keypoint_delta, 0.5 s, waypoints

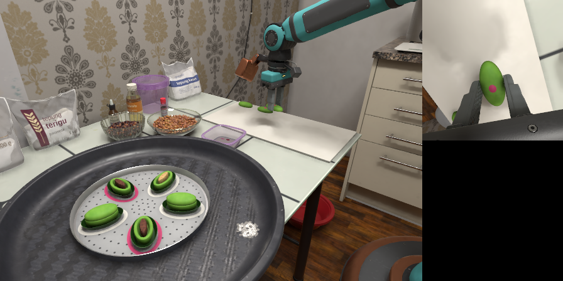R 212 352 925, 0 100 0, -77 0 -64, 31. Camera 449, -1 46 89, 100 2 0

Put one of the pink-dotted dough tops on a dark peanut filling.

R421500389497501490499500504
